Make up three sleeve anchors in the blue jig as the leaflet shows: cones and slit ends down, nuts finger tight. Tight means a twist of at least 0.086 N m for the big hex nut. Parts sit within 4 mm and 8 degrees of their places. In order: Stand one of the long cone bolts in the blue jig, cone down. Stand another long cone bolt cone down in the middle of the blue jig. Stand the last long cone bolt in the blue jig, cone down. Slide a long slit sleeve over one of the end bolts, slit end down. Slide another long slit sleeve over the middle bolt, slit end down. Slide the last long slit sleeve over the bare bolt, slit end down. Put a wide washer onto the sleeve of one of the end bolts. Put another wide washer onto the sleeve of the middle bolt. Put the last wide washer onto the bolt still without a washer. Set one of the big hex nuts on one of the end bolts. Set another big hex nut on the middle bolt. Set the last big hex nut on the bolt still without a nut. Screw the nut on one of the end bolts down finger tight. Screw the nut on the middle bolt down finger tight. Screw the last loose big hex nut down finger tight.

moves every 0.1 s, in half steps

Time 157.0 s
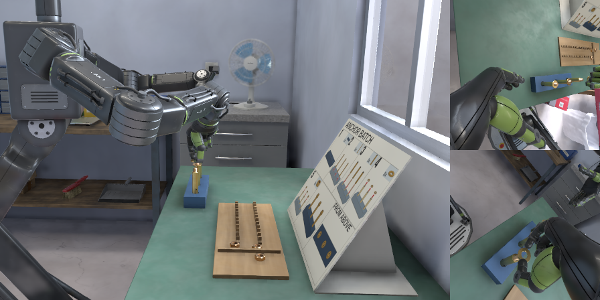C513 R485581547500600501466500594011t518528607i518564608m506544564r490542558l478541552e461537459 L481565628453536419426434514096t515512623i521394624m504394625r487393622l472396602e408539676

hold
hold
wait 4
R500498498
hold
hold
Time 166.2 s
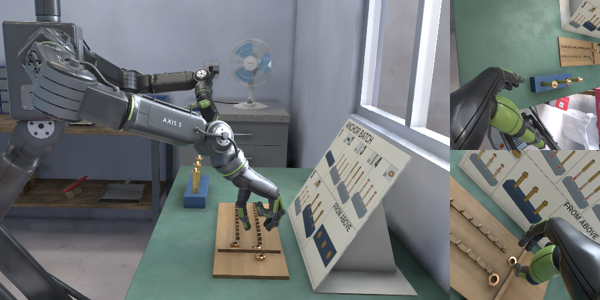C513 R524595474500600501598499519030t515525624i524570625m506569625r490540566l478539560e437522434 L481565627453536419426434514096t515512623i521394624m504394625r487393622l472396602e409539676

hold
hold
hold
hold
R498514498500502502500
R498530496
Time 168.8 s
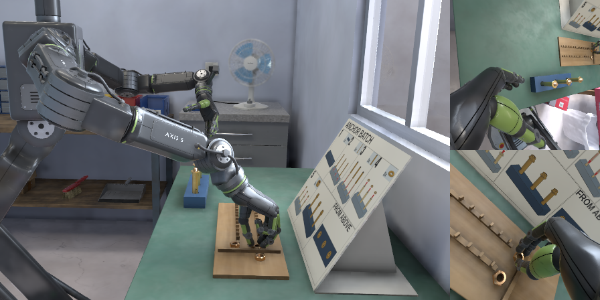C513 R524603474500600500599500517008t515534625i524556626m507559627r490540566l478539560e438526436 L481565627453536419426434514096t515512623i521394624m504394625r487393622l472396602e409539676

R498494498t500506500m500495499
R498488498t500506500m500498499
R498484500
R498480502t500505498i499495499m499494498
R500470502t501509496i499493498m499492497r500500497l501500497
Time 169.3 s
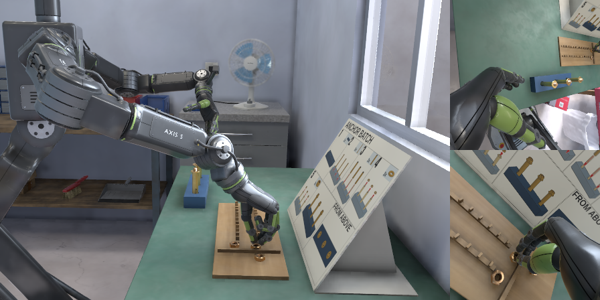C513 R524601473499600500599501517000t515542624i524556626m506554625r490540566l478539560e438524435 L481565627453536419426434514096t515512623i521394624m504394625r487393622l472396602e409539676

R500460502t501511495i499492497m499491496
R498460502m500494497r500500497
R498464502m500495498r500500497l501500497
R498476500r500500497
Rt500505499i499497500m499497499r500500497l500500498
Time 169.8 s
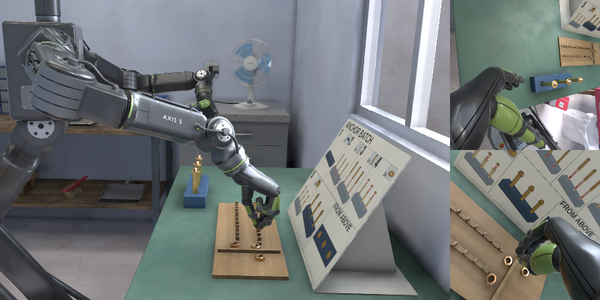C513 R524592473500600500599500517000t516544623i524552624m506551625r491540561l480539555e436521434 L481565627453536419426434514096t515512623i521394624m504394625r487393622l472396602e409539676

R498498502t500500501i499500500m500499499r500500497l500500498
Rm500499500r499501498l500501499
Rt500502500i500499500m500498500r499502500l500501500
Rt500502499
Ri500498500r500501501l500500501
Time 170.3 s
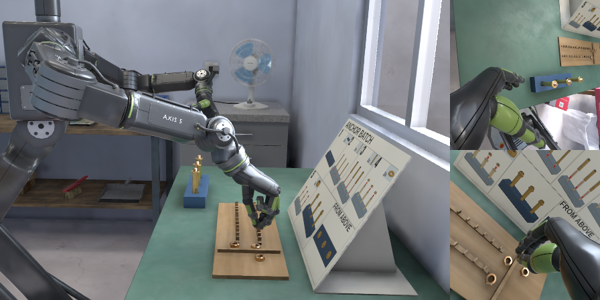C513 R524592473500600500599501517000t516543624i524553625m506551626r490542559l479540554e436521434 L481565627453536419426434514096t515512623i521394624m504394625r487393622l472396602e409539676

Rt500503499i499497499m500497499r500500501
R498498502
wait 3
R496504500t500502499i500500499m500500499r500500501l501500501
R496510500t500494500i501507501m500508500r500500502l500500502
R496508500t499485501i502514501m500516501r500499505l500499504
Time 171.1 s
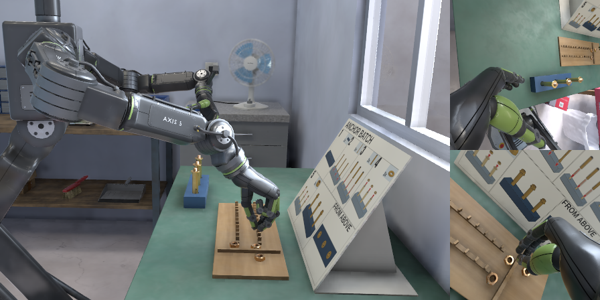C513 R524594473499600500599501517001t516540624i524557625m506555625r490541562l478540556e437522434 L481565627453536419426434514096t515512623i521394624m504394625r487393622l472396602e409539676

R498500500500502498500t499482500i500515500m500517500r500499505l500499504
Rt500488500r500499503
R498496500
hold
hold
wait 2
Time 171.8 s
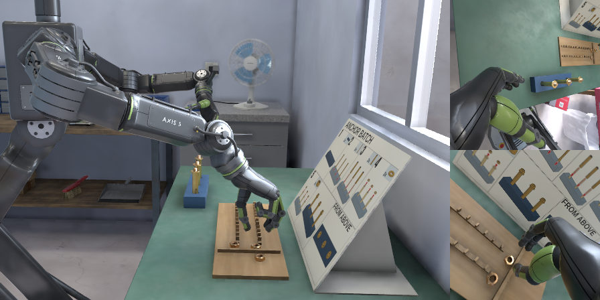C513 R524594473500600500599500516030t515524624i524569625m506569625r490540566l478539559e436522434 L481565627453536419426434514096t515512623i521394624m504394625r487393622l472396602e409539676

R494518504500498500500
R490536506
R492540504
R496532502
R498524502
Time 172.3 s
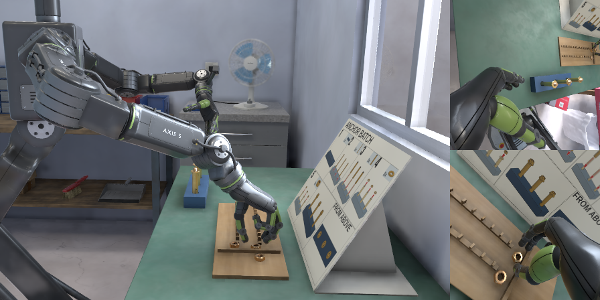C513 R523602474500600500599500517030t515524624i524569625m506569625r490540566l478539559e437525435 L481565627453536419426434514096t515512623i521394624m504394625r487393622l472396602e409539676

R498516500
R496508500
hold
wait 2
R498498500
R500500500
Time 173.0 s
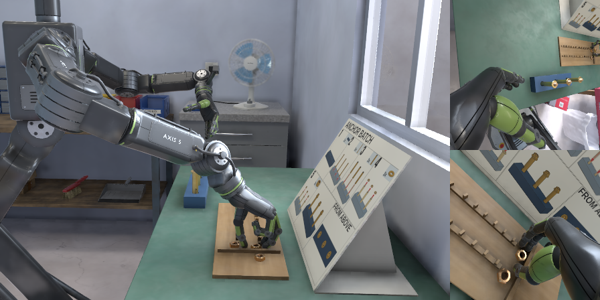C513 R523605474500600500599500517030t515524624i524569625m506569625r490540566l478539559e438526435 L481565627453536419426434514096t515512623i521394624m504394625r487393622l472396602e409539676

hold
R498500502
hold
hold
hold
R498502500
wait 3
R498500500t500505500i500496500m500496500
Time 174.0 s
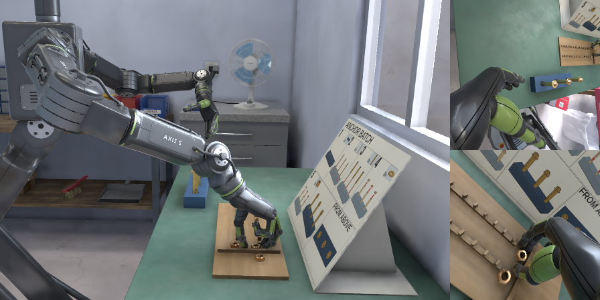C513 R523605474500600500599500517029t515524624i524569625m506569625r490540566l478539559e438526436 L481565627453536419426434514096t515512623i521394624m504394625r487393622l472396602e409539676

R498498500
Rt500506500i500496500m500495500
R498498500t500505500i500496500m500495500
Rt500505500i500496500m500496500
Rt500505500i500496500m500495500
